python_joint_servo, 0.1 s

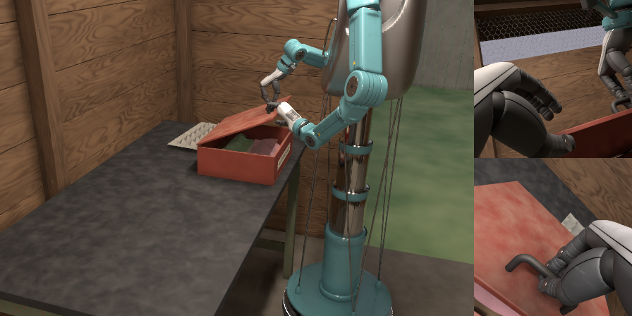R joints 11 5 -52 106 -12 -91 51, 334 -8 1072, -14 0 -99, 99 -1 -14, 0, tips 16 42 123, 21 52 126, 4 48 125. L joints -15 40 -48 89 36 53 7, 285 149 1076, 63 -65 -43, -55 1 -83, 32, tips 15 -23 125, 21 -70 125, 4 -70 126. Torso joints 610. Base. Camera -65 1771 1618, 27 -88 -39, -96 -29 1
right.servo_j([0.189, 0.080, -0.902, 1.850, -0.209, -1.589, 0.898])
right.gripper.move(0.000)
right.move_thumb(0.016, 0.042, 0.123)
right.move_index(0.021, 0.052, 0.126)
right.move_middle(0.004, 0.048, 0.125)
left.servo_j([-0.269, 0.706, -0.832, 1.545, 0.625, 0.918, 0.118])
left.gripper.move(0.032)
left.move_thumb(0.015, -0.023, 0.125)
left.move_index(0.021, -0.070, 0.125)
left.move_middle(0.004, -0.070, 0.126)
torso.move(0.610)
base.move(0.000, 0.000, 0.000)

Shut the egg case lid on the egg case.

right.servo_j([0.187, 0.082, -0.904, 1.857, -0.210, -1.593, 0.897])
right.move_thumb(0.018, 0.062, 0.114)
right.move_index(0.019, 0.033, 0.118)
right.move_middle(0.005, 0.042, 0.121)
left.servo_j([-0.340, 0.765, -0.786, 1.636, 0.674, 0.884, 0.085])
